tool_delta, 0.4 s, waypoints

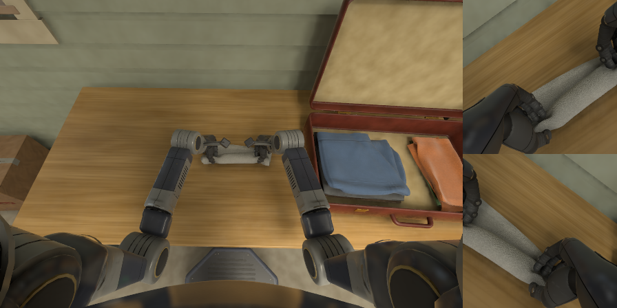R 106 726 402, -14 97 -19, -9 18 98, 20, tips 15 30 124, 21 64 125, 4 66 125, -12 61 122, -27 62 109. L -69 726 402, 14 97 -19, -11 -17 -98, 21, tips 15 -29 125, 20 -64 126, 4 -65 125, -13 -65 122, -28 -67 110. Base. Head 1 60. Camera 1560, 0 87 50, 100 0 0

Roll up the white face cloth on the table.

R502491500527503504499t500501500i500500500m500500500r500500500l500500500 L501508499474502496499t500500500i501501499m500501500r500500500l500500500 B500500500 E500499
